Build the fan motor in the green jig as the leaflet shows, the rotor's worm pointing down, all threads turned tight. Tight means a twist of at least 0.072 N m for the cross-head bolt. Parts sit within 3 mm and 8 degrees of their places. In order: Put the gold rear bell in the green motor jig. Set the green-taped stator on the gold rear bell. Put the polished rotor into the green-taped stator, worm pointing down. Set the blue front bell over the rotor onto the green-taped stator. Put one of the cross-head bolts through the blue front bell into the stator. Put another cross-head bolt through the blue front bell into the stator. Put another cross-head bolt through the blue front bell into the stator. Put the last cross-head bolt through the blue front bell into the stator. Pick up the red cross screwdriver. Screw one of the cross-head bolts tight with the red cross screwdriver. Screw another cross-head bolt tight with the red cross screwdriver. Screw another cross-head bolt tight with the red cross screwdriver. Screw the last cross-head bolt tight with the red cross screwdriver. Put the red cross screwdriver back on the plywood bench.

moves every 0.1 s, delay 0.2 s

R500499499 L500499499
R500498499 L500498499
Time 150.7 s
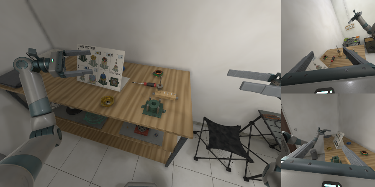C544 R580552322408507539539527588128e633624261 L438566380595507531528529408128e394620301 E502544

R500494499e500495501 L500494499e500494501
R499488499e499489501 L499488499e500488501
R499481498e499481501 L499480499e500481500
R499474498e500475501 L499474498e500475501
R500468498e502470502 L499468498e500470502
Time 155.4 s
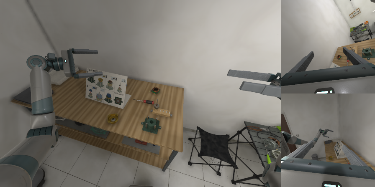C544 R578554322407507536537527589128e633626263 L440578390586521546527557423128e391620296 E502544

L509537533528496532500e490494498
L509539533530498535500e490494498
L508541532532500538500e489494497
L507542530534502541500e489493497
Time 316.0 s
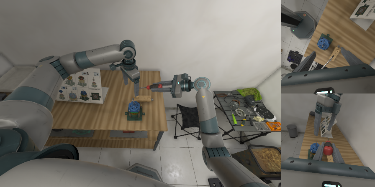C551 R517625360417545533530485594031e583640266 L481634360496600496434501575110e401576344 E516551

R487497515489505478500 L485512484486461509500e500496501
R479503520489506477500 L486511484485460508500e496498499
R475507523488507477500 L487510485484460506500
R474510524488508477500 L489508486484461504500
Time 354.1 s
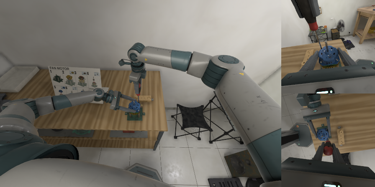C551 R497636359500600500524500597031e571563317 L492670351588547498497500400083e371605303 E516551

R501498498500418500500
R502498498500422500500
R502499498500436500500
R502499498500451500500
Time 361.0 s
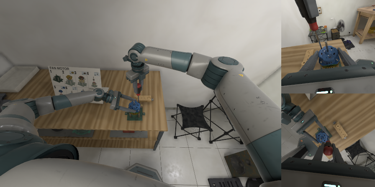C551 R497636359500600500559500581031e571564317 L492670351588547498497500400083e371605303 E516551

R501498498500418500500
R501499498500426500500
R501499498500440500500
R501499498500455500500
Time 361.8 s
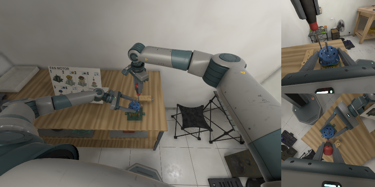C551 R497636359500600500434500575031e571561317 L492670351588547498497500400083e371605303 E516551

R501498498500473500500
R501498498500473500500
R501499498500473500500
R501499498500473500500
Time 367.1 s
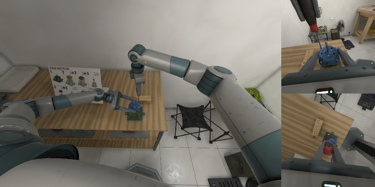C551 R497638359501600500521500402031e570573315 L492670351588547497497500400083e372605303 E516551

R500486499500453500500
R500485498500434500500
R500485497500424500500
R498485491500420500500
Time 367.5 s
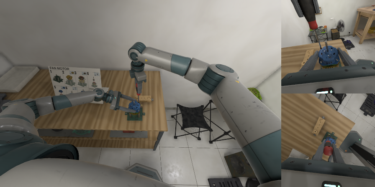C551 R497634359500600500548500412031e571569316 L492670351588547498497500400083e372605303 E516551

R497488484500419500500
R494492475500418500500
R491495470500418500500
R487497469500418500500
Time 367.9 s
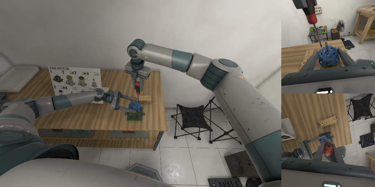C551 R496631357500600500597500476031e572565316 L492670351588547498497500400083e372605303 E516551

R482498471499418500500e491499501
R478498476499418500500
R475499482499418500500
R475499487500418500500
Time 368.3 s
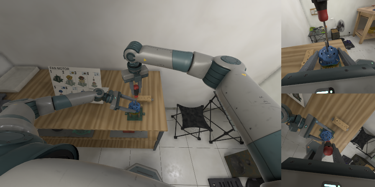C551 R493630349500600501588499548031e572563317 L492670351588547498497500400083e371605303 E516551

R477500490500418501500
R481502492500418501500
R485505494500419501500
R491507496500419500500
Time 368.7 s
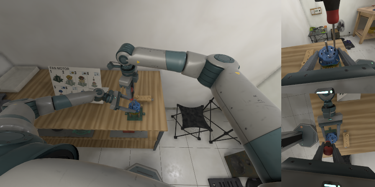C551 R485630344500600500511500599031e565562317 L492670351588547498497500400083e372605303 E516551

R495509497500418500500
R499508498500418500500
R500506498500422500500
R501503498500442500500
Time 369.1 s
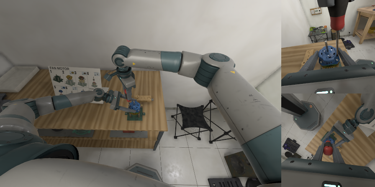C551 R481632344500600500432500574031e563561318 L492670351588547498497500400083e372605303 E516551

R501501498500465500500
hold
hold
hold
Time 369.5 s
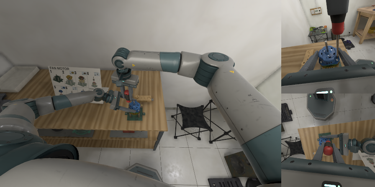C551 R481634343500600500403500523031e562561318 L492670351588547498497500400083e372605303 E516551

hold
hold
R500501499
R500504499501501500500
R500506499
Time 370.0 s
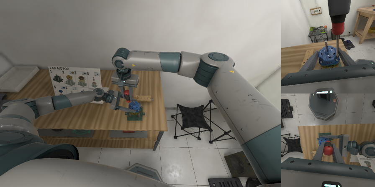C551 R481634343500600500402500521031e562561318 L492670351588547498497500400083e372605303 E516551

R500506499501505500500
R500505498500523500500
R500505498500545500500
R500503499500563500500
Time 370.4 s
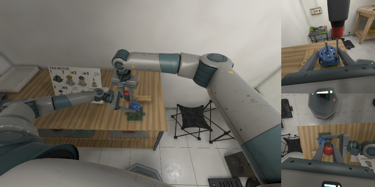C551 R481636344500600500403500523031e562562318 L492670351588547498497500400083e372605303 E516551

R501502499500574500500e497511499
R501502499500578500500
R501502499500580501500
R501501499500581500500
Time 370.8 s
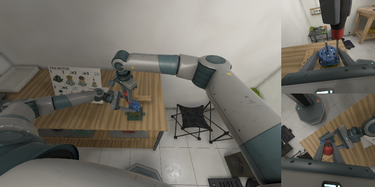C551 R481637344500600500442500582031e562564317 L492670352588547498497500400083e372605304 E516551

R502501499500581500500
R502501499500581500500
R502501498500581500500e499514498
R502501498500581500500
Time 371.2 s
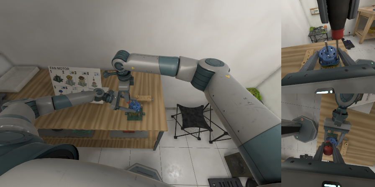C551 R481637344500600500522500598031e562567317 L492670351588547498497500400083e372605303 E516551

R502501498500581500500
R502501498500581500500
R502501498499581500500
R502501498499582501500
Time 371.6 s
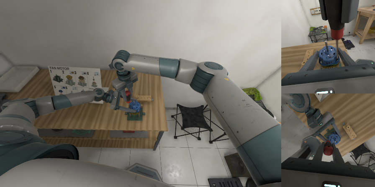C551 R481636344500600501582499558031e562569317 L492670351588547498497500400083e372605303 E516551

R501501498499582501500
R501501497500581500500
R501501497500581500500e496518496
R501501497500581500500
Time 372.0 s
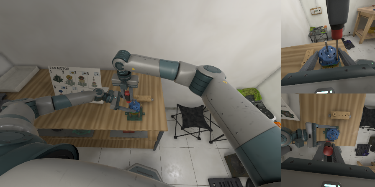C551 R481636344500600500594500467031e562573316 L492670351588547498497500400083e371605303 E516551

R501501497500577501500
R501501498499558501500
R501501498499535501500
hold
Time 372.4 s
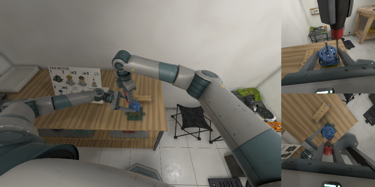C551 R481637344501600501543500410031e561578315 L492670351588547498497500400083e372605303 E516551

hold
hold
hold
R500498498500502500500
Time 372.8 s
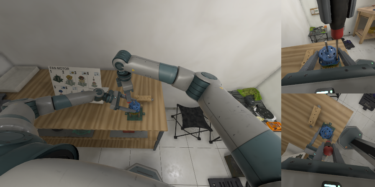C551 R482637344500600500530500405031e561579315 L492670351588547498497500400083e371605303 E516551

R500495498500499500500
R500494498500479500500e503472506
R500494498500455501500e505462508
R500495499500435501500e503461508
R501497499499425501500
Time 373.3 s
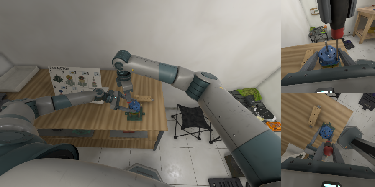C551 R481636344501600500532500405031e561578315 L492670351588547498497500400083e372605303 E516551

R501498499500421500500
R501498499500419500500
R501499499500419500500
R500499499500419500500
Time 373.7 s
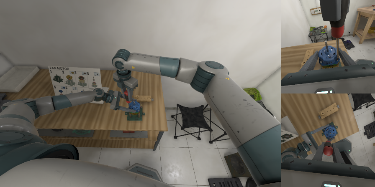C551 R481635344500600500586500449031e562568317 L492670351588547498497500400083e372605303 E516551

R500499499500419500500
R500498498500418501500
R500498498500418501500
R501499498500418501500
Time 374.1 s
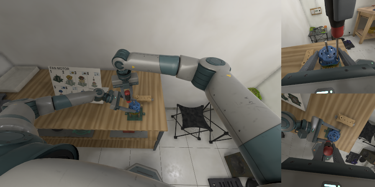C551 R481636344500600500592500540031e562564317 L492670351588547498497500400083e372605303 E516551

R501499498500419500500
R501499498500419500500
R500498498500419500500
R500498498500418500500
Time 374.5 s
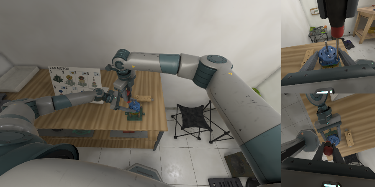C551 R481636344500600500531500595031e562562318 L492670351588547498497500400083e372605303 E516551

R501499498500423500500
R501499498500437500500
R501499498500452500500
R501498498500464500500
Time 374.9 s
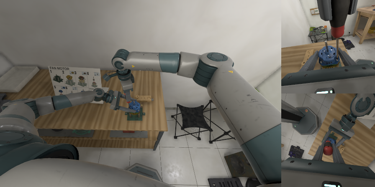C551 R481635344500600500459500591031e562561318 L492670351588547498497500400083e372605303 E516551

R501498498500470500500
R501498498500472500500
R501499498500473500500
R501499498500473500500
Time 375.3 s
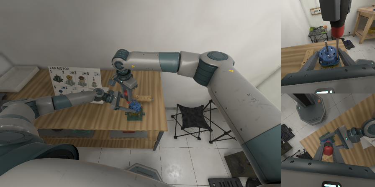C551 R481635344500600500420500560031e562560318 L492670351588547498497500400083e372605303 E516551

R501499498500473500500
R500499498500473500500
R500499498500473500500
R501499498500473500500
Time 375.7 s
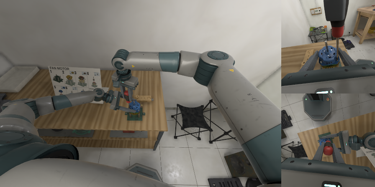C551 R481635344500600500406500535031e562559318 L492670351588547498497500400083e372605303 E516551

R501499499500473500500
R501499499500463501500
R501499499500448501500
R502501498500446500500
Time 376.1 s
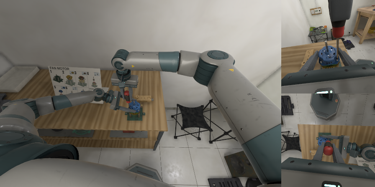C551 R481636344500600500400500507031e562559318 L492670351588547498497500400083e372605303 E516551

R502504498501460500500
R501505498501490500500
R500504498500525500500
R500502499500552500500
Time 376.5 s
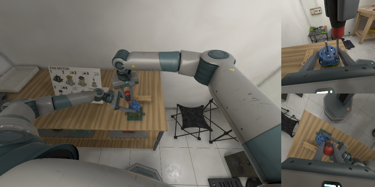C551 R481636344500600500407500463031e562559318 L492670351588547498497500400083e372605303 E516551

R500502499500569500500
R500502499500576500500
R501502499500579500500e499511499
R501502499500572500500
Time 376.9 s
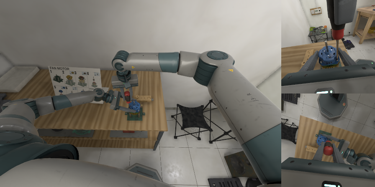C551 R481637344500600500400500497031e561560318 L492670351588547498497500400083e372605303 E516551

R501502498500557500500
R501502498500543500500
R501502498500534500500
R501501498500530500500
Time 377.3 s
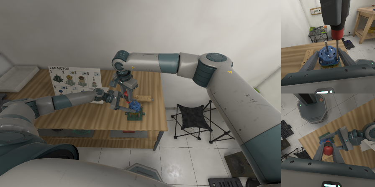C551 R481637344500600500428500570031e562562318 L492670351588547498497500400083e372605303 E516551

R501501498500528500500
R501501498500527500500
R501501498500527500500
R501501498500527500500
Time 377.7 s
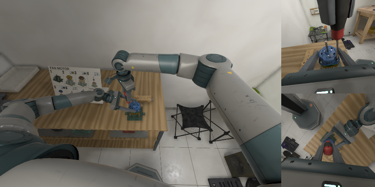C551 R481637344500600500453500588031e561562318 L492670352588547498497500400083e372605303 E516551

R501502498500527500500
R501502498500527500500
R501502498500527500500
R502502499500535500500
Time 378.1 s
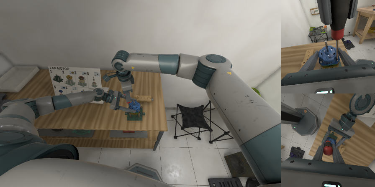C551 R481637344500600500475500597031e561563318 L492670351588547498497500400083e372605303 E516551

R502502499500550500500
R502502499500564501500
R502502499500574500500
R502502498500578500500
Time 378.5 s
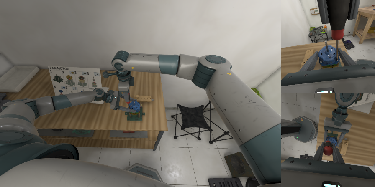C551 R481637344500600500517499599031e562564318 L492670352588547498497500400083e372605303 E516551

R502502498499579500500
R502502498500580500500
R502502498500580500500
R501502497500580500500
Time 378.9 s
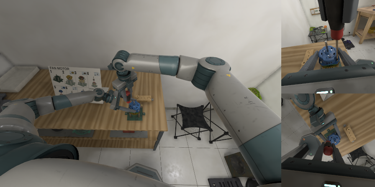C551 R481637344500600500582500558031e562566317 L492670351588547498497500400083e372605303 E516551

R501502498499580501500
R501502497499580501500e498515498
R501502497500580501500
R501502497500568501500
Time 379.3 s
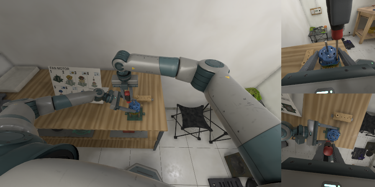C551 R481637344500600500598500480031e562568317 L492670351588547498497500400083e372605303 E516551

R501502498500546501500
hold
hold
hold
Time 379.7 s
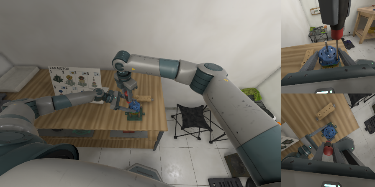C551 R481637344500600501565500424031e562571316 L492670351588547498497500400083e372605303 E516551

hold
hold
R500501498500524501500
R500501498500543501500
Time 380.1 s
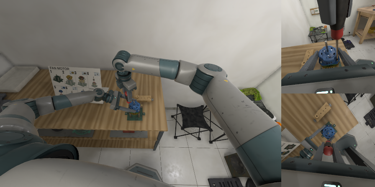C551 R481637344500600500561500421031e562571316 L492670352588547498497500400083e372605304 E516551

R500501498500544501500
hold
hold
hold
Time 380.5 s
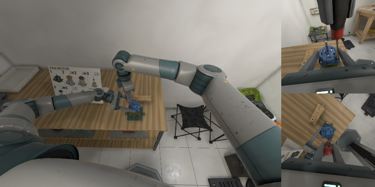C551 R481637344501600500536500407031e562572316 L492670351588547498497500400083e372605303 E516551

hold
hold
R500498498500503501500
R500495498500500501500
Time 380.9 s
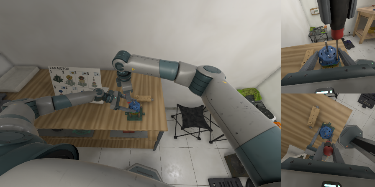C551 R481637344500600500525500403031e562573316 L492670351588547498497500400083e372605303 E516551

R500494498500480501500
R500494498499456501500
R501496499500435500500
R502498499500425500500
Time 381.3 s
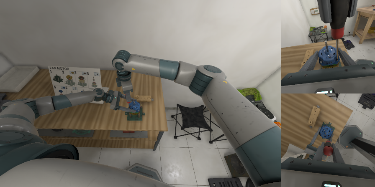C551 R481636344500600500532500405031e562572316 L492670351588547498497500400083e372605303 E516551

R501498499500421500500
R500498499500420500500
R500498499500419500500
R500499499500419500500
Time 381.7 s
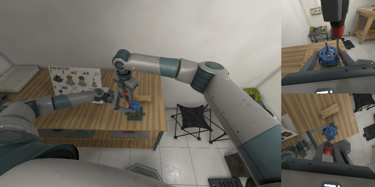C551 R481636344500600500593500462031e562568317 L492670351588547498497500400083e372605303 E516551

R500499499500418501500
R500499499500418501500
R500498498500418501500
R500498498500418500500
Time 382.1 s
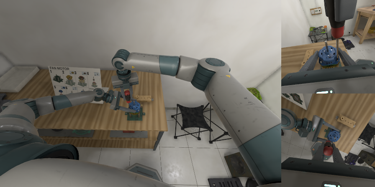C551 R481636344500600500594500535031e562566317 L492670351588547498497500400083e372605303 E516551

R500499498500419500500
R501499498500419500500
R501499498500419500500
R501498498500418501500
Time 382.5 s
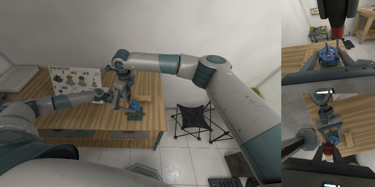C551 R481636344500600500536500593031e562563317 L492670351588547498497500400083e372605303 E516551

R501499498500423501500
R501499498500437500500
R501499498500452500500
R501498498500464500500
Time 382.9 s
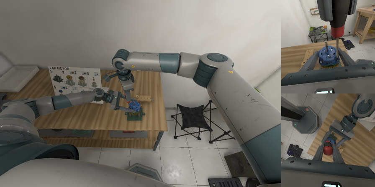C551 R481636344500600500448500586031e562561318 L492670351588547498497500400083e372605303 E516551

R501498498500470500500
R501498498500472500500
R501499498500473500500
R501499498500473500500
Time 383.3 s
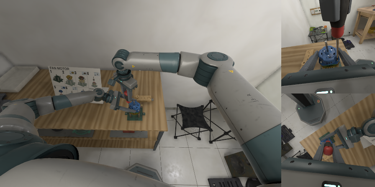C551 R481636344500600500424500565031e562561318 L492670351588547498497500400083e372605303 E516551

R500499498500473500500
R501499498501473500500
R501499498501473500500
R501499498500473500500
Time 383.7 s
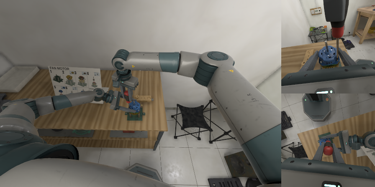C551 R481636344500600500409500540031e562560318 L492670351588547498497500400083e372605303 E516551

R501498499500473500500
R501498499500463500500
R501498499500448500500
R501501498500446500500
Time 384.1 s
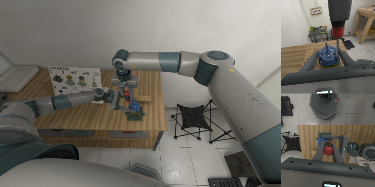C551 R481636344500600500400500508031e562559318 L492670351588547498497500400083e372605303 E516551

R501505498500460500500
R501506498500491500500
R501505498500526500500e499511499
R500502498500554500500e499510499
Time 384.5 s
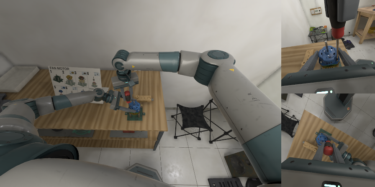C551 R481637344500600500406500465031e562559318 L492670351588547498497500400083e372605303 E516551

R500502499500570500500
R501501499500578500500
R501502499500580500500
R501502499500577500500
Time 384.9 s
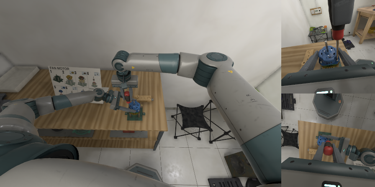C551 R481637344500600500401500514031e562561318 L492670351588547498497500400083e372605303 E516551

R501501499500563500500
R501501499500549500500
R501501498500537500500
R501501498500531500500
